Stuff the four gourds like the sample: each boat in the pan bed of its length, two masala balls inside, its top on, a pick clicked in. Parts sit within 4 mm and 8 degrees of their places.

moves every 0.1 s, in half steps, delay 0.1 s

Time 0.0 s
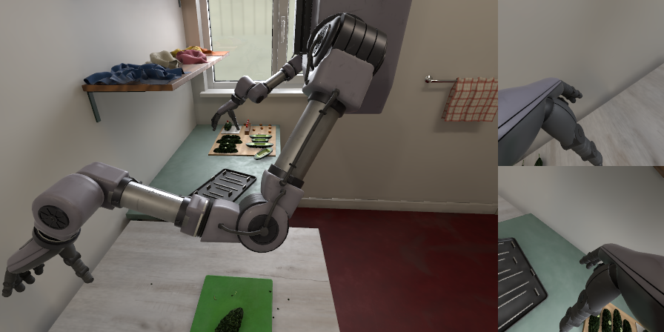C528 R469606552500600500400500509096t515488623i526605624m505606625r484606622l460602603e568529572 L403606340500600500600500491096t515512623i526395624m505394625r484394622l460398603e504579347

hold
Rm500498500
Rm500481499r501490501l500498501
Rm500456485r504458494l505476507
Rm500445462r505437467l511447495
Ri500499500m500460457r503450447l512440467
Rm500483470r501479458l507463454
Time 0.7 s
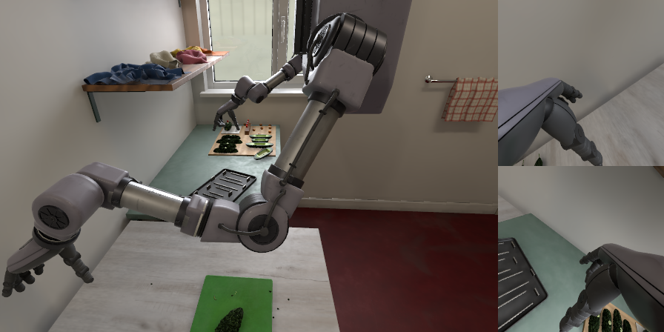C528 R469606552500600500400500509073t515488623i526605625m505547591r489542590l472547597e568529572 L403606340500600500600500491096t515512623i526395624m505394625r484394622l460398603e504579347

Rr500497480l501490466
Ri500501500m500499494r500499493l499502485
Rm500500495r500500495l500501494
R507512500e517526492
R521530496e538558476
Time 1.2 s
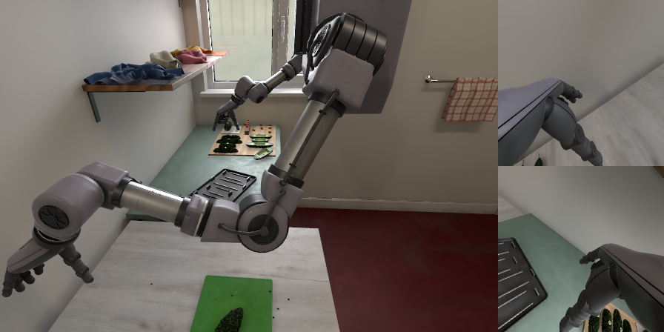C528 R470607552500600500400500509072t515488623i526605624m505544575r489540567l473538560e569531572 L403606340500600500600500491096t515512623i526395624m505394625r484394622l460398603e504579347

R526536495498494499500e533544480
R521528496498486499500e508498498
R516522500498474496500
R517526499497464493500
R520528498495458492500
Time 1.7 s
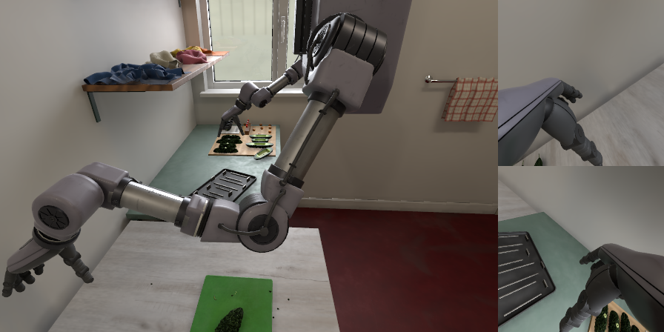C528 R475615551503600499400503491072t515488623i526605625m505544574r489540566l473538560e571531571 L403606340500600500600500491096t515512623i526395624m505394625r484394622l460398603e504579347

R518530497495460492500
R517526499497466493500
R516526493498476496500
R514518497499486497500
hold
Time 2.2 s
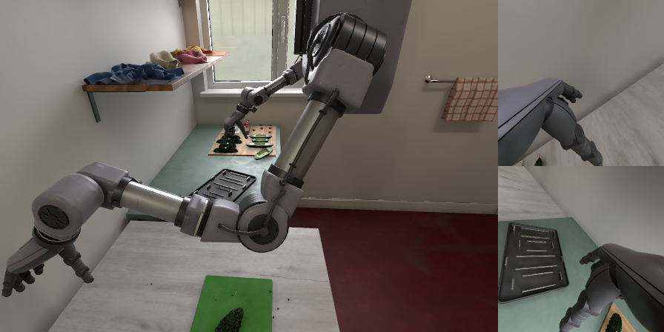C528 R480622550508600497406506466072t515488623i526605625m505544574r489540566l473538560e572536570 L403606340500600500600500491096t515512623i526395624m505394625r484394622l460398603e504579347

R502500501500498500500
R500500500
hold
hold
B498498502
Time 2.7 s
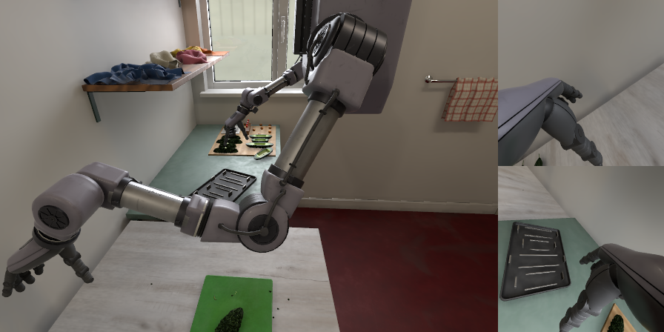C528 R480622550508600497406506465072t515488623i526605625m505544574r489540566l473538560e571536570 L403606340500600500600500491096t515512623i526395624m505394625r484394622l460398603e504579347

B493492508
B486483516
B479474525
B473467532
B469461538
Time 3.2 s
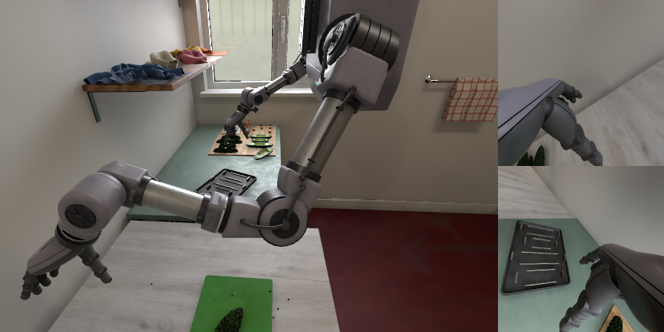C528 R481622554508600498409506459072t515488623i526605625m505544574r489540566l473538560e571536579 L418606339500600500600500498096t515512623i526395624m505394625r484394622l460398603e519579353

B464454544
B460448548
B457445551
B457444553
B457445553
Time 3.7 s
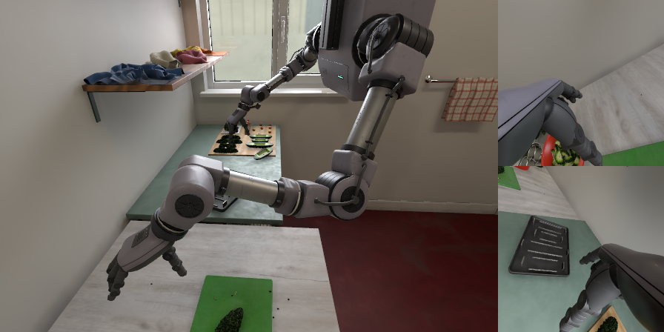C528 R483622564508600499417506444072t515488623i526605625m505544574r489540566l473538560e567536605 L459606341500600500599500515096t515512623i526395624m505394625r484394622l460398603e555579372

B459447551
B460449549
B464453544
B468458539
B473465533
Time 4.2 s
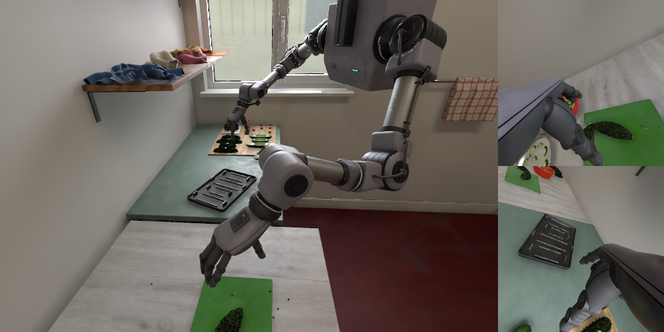C528 R484622574508600501428507431072t515488623i526605625m505544574r489540566l473538560e559536628 L496606351500600500595500532096t515512623i526395624m505394625r484394622l460398603e587579397

B477472528
B484481519
B491489511
hold
hold
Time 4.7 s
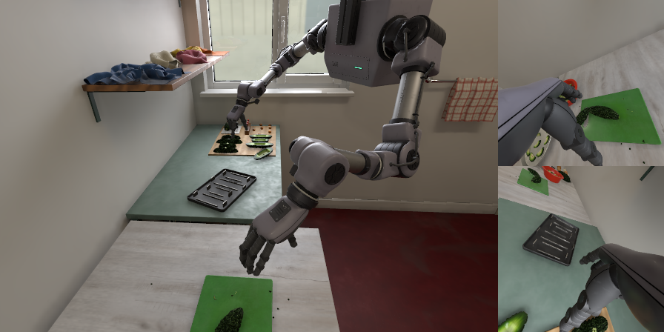C528 R483622577508600501432506426072t515488623i526605625m505544574r489540566l473538560e555536636 L510606355500600500593500538096t515512623i526395624m505394625r484394622l460398603e597579408

hold
hold
hold
hold
hold
R520514503t500503501i500497501
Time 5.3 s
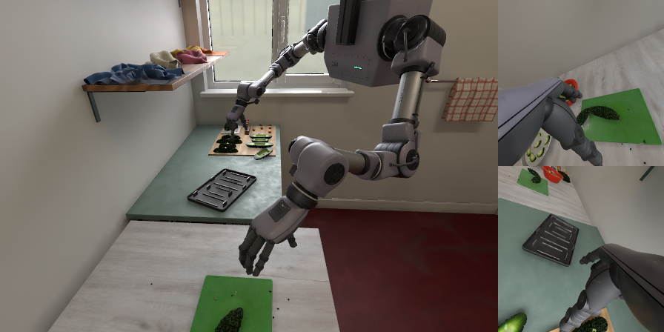C528 R483622577508600501432506427072t515488623i526605625m505544574r489540566l473538560e555536636 L509606355500600500593500537096t515512623i526395624m505394625r484394622l460398603e597579407

R538528507500498500500t500506501i499494501
R540528508501488498500t500509501i499491501
R527522505501476494500t500510500i499490500
R525522506502462492500t500510500i499490500
R535526505503450490500t500511500i499490500
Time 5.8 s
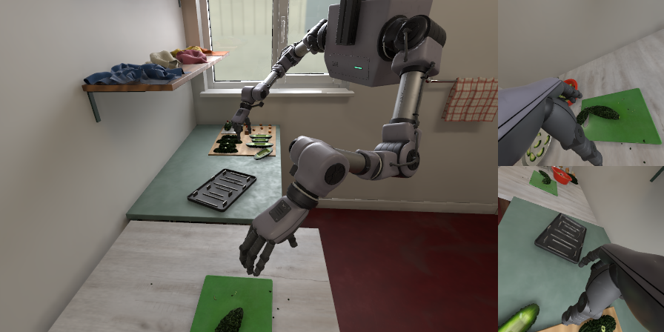C528 R490627579510599503442508419054t515499624i525593626m505544574r489540566l473538560e557538636 L509606355500600500593500538096t515512623i526395624m505394625r484394622l460398603e597579407

R541528506505444489500t500511500i499490500
R542530504505440489500t500506500i500496500
R545532504506438490500t500505500i500496500
R544534505508438491500i500497500
R542536507510438492500t501516499i499484498m500500498r500500498l500500498
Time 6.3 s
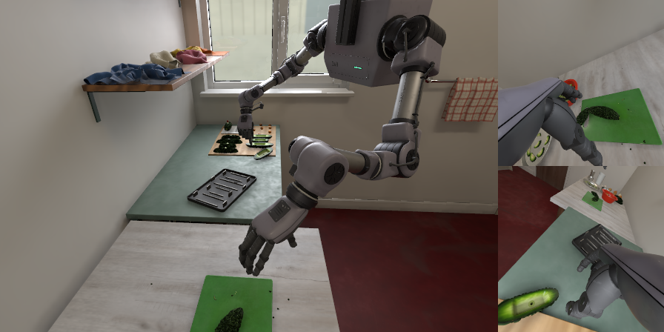C528 R501635580514598514490515402037t515511624i524582626m505544574r489540566l473538560e561554629 L509606355500600500593500538096t515512623i526395624m505394625r484394622l460398603e597579407

R542536507511440493500t500501500i500498500m500499500r500500499l500500499
R542536507513440494500t500505500i500495500m500499500
R539536509513444494500t499494500i500506500m500500501r500500501l500500501
R533534508512450496500i500504500
R524528507510460499500
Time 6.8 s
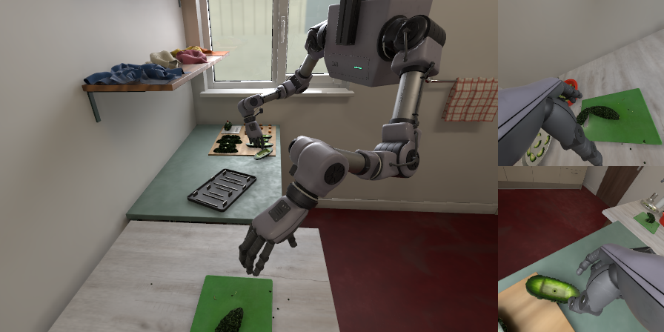C528 R511645583508596528541522412029t515516624i523577625m505543574r489540566l473537559e567573614 L509606355500600500593500538096t515512623i526395624m505394625r484394622l460398603e597579407

R514526508507472500500
R506524509505486499500
R501514505503494499500
hold
hold
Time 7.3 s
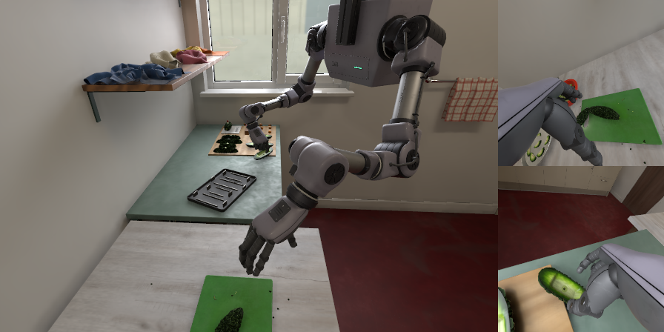C528 R514650584503594533556525421033t515513624i523580626m505543574r489540566l473538560e570578608 L509606355500600500593500538096t515512623i526395624m505394625r484394622l460398603e597579407

R500500500
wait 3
R504512505t500497500i500503500
R509524508501498498500
R512532512
R507534511500498500500
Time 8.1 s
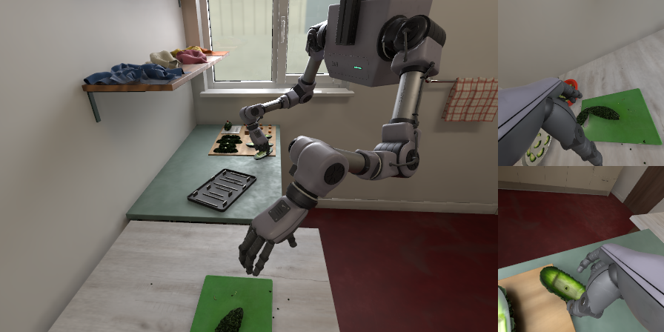C528 R515653586503594533557525422036t515511624i524582626m505543574r489540566l473538560e570580606 L509606355500600500593500538096t515512623i526395624m505394625r484394622l460398603e597579407

R504530512500498500500
R502522508
R500512504
hold
R500500500
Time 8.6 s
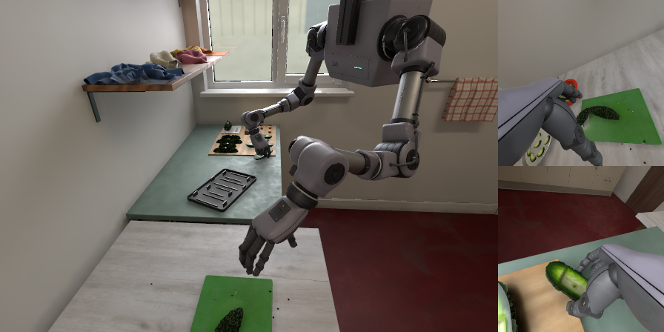C528 R516659588503594533558525422037t515511624i524582626m505543574r489540566l473538560e571581604 L509606355500600500593500538096t515512623i526395624m505394625r484394622l460398603e597579407

hold
Rt500503500i500498500
Rt500506500i499495500
hold
Ri499495500
Rt500503500i499495500
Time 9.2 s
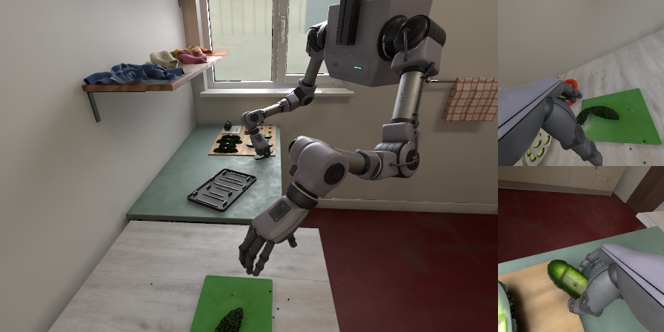C528 R516659588503594533558525423029t515516624i523577626m505543574r489540566l473538560e571581604 L509606355500600500593500537096t515512623i526395624m505394625r484394622l460398603e597579407

Ri500498500
Ri500497500
Rt501507499i499492498m500500498r500500498l500500498
Rt501513498i499487497m500500497r500500497
Rt501513498i499487497m500500497r500500497l500500497
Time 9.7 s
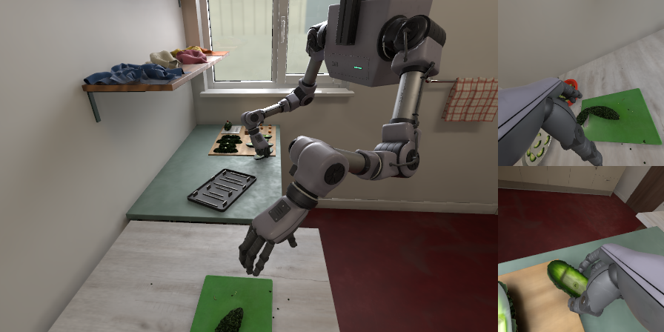C528 R516659588503594533558525423027t514517624i523574625m505543573r489540564l473538558e571581604 L509606355500600500593500538096t515512623i526395624m505394625r484394622l460398603e597579407

R500498500t502515498i499486498m500500497r500500497
R499484495m500500497r500500497l500500498
R497468489m500500497r500500497l500500498
R496456484497508501500i499486497m500500497r500500497l500500498
R491452476495516501500
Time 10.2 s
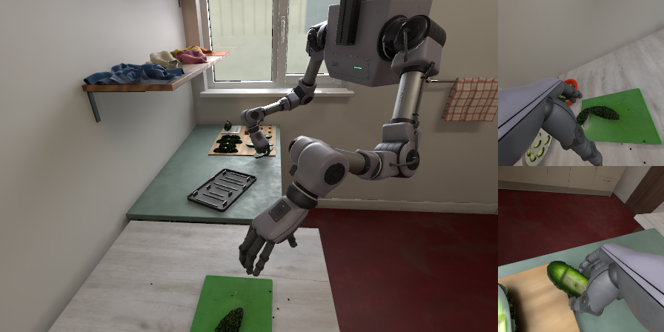C528 R515653585503594533556525421025t514518624i523574626m505544568r489540560l473538555e571579607 L509606355500600500593500537096t515512623i526395624m505394625r484394622l460398603e597579407

R480450460492528502500m500500497r500501497l500501498
R465452441490538501500
R449460422486546503500m500500497l500501498
R436470409484552507500m500501498r500501499l500501498
R432482405484556507500
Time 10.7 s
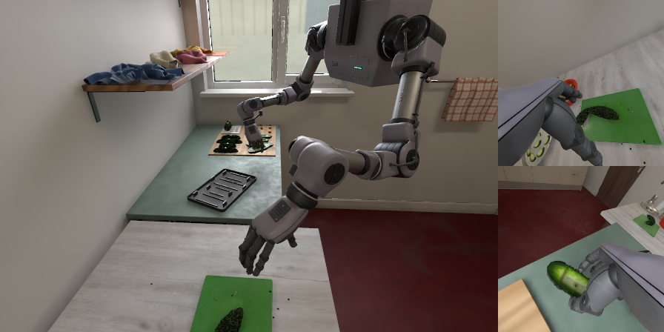C528 R505642569510597521525518405026t514518624i523574626m505544564r488541557l473539552e566577608 L509606355500600500593500538096t515512623i526395624m505394625r484394622l460398603e597579407

R430492404485556510500
R429498401487556511500
R430502404487556513500
R430508404489556514500
R437516410492552514500
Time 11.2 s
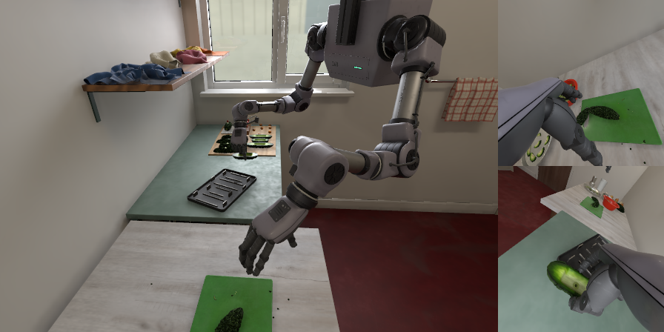C528 R487642544508600505475507404026t514518624i523574626m505544563r488542556l472539551e564588589 L509606355500600500593500538096t515512623i526395624m505394625r484394622l460398603e597579407

R446524423493546515500
R462532444497536512500
R480536471499522509500
R494534491500512504500
R500522500
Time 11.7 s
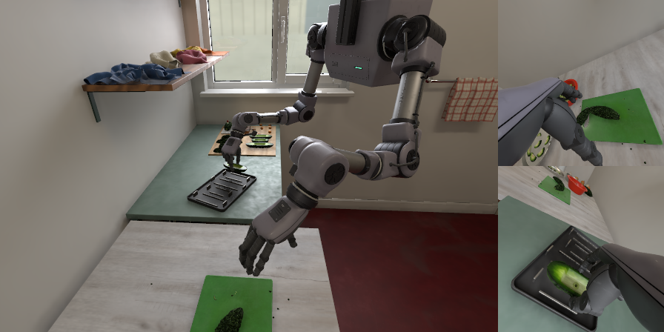C528 R478650531501600500449500414026t514518624i523574626m505544563r488542556l472539551e566593572 L509606355500600500593500538096t515512623i526395624m505394625r484394622l460398603e597579407

R500508500501502503500
hold
hold
hold
Rt504514498m500501499r500501500l500501500
hold
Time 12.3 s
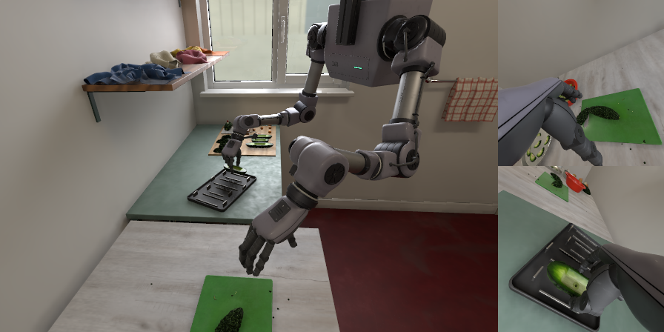C528 R478651531500600500448500415026t514518624i523574626m505545563r488542556l472539551e566594571 L509606355500600500593500537096t515512623i526395624m505394625r484394622l460398603e597579407

hold
R504512500
R507526500
R507534500500502500500
R503532499
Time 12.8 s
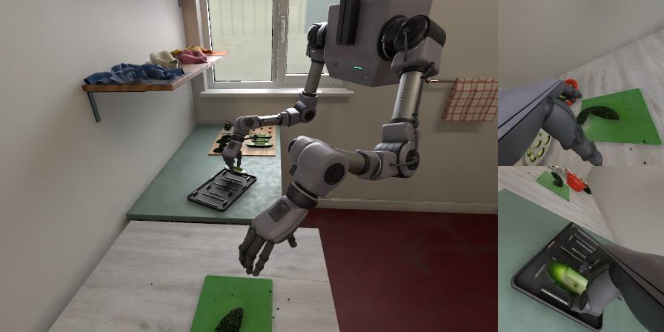C528 R479654531500600500448500415027t515518624i523574626m505545562r488543556l472540551e567594570 L509606355500600500593500538096t515512623i526395624m505394625r484394622l460398603e597579407

R501526498
R501520498
R500510500
hold
hold
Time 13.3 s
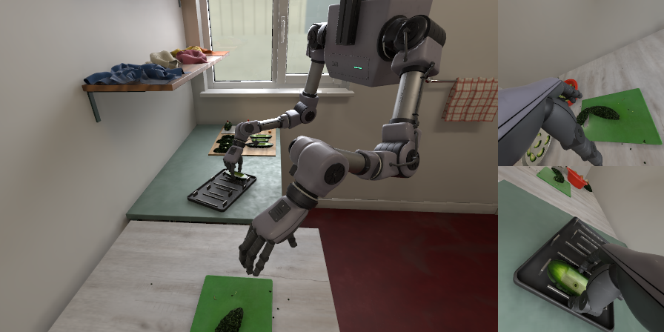C528 R479659531500600500447500415027t515518624i523574626m505545562r488543556l472540551e567594569 L509606355500600500593500538096t515512623i526395624m505394625r484394622l460398603e597579407

hold
Rt500507499i499493499
Rt501500500i500499500
Rt500499500i500501500
hold
Rt500499500i500501500
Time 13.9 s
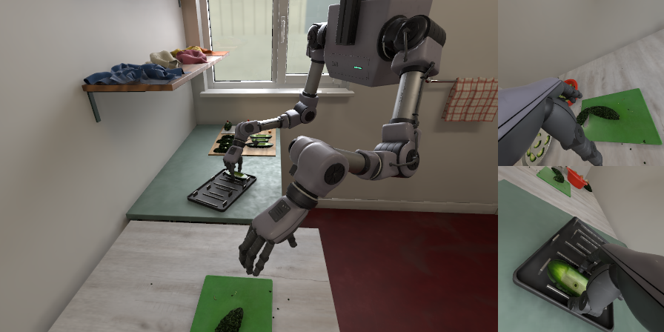C528 R479659531500600500447500415029t515517624i523576626m505545562r488543556l472540551e567594569 L509606355500600500593500538096t515512623i526395624m505394625r484394622l460398603e597579407

hold
Rt500495500i500503500
Rt500494500
hold
Rt500494500
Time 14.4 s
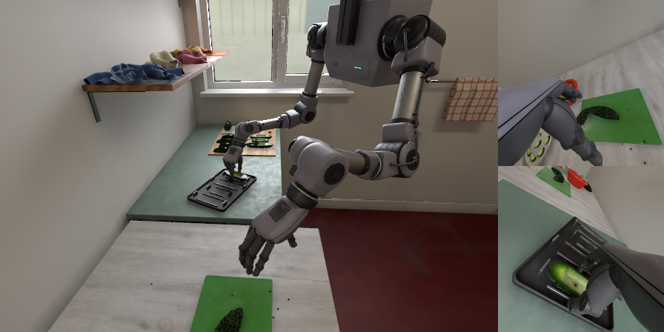C528 R479659531500600500447500415032t515515624i523579626m505545562r488543556l472540551e567594569 L509606355500600500593500538096t515512623i526395624m505394625r484394622l460398603e597579407

R502498501t500494500
R502494501t500493500
R502486501
R501478503
R501466505t500498500m500500501r500500501l500500501
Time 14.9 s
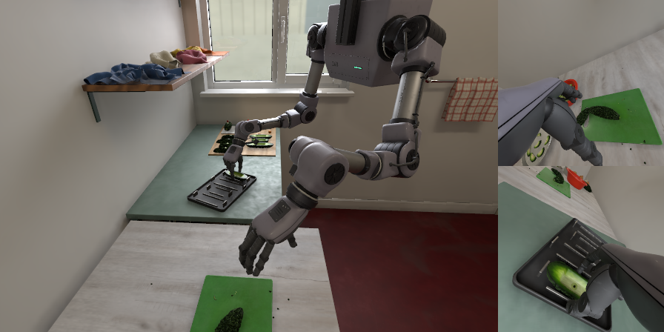C528 R479656531500600500447500415038t515509624i523579626m505545562r488543556l472540551e567594570 L509606355500600500593500537096t515512623i526395624m505394625r484394622l460398603e597579407

R502454508t500503500m500499502r500499502l500499502
R512450531500496500500t500504500m500498506r500499505l500499504
R524456568500490500500m500498507r500498506l501498505
R535468601500484500500m500499507r500498506l500498505
R540478618499482497500m500500505r500499504l500499504
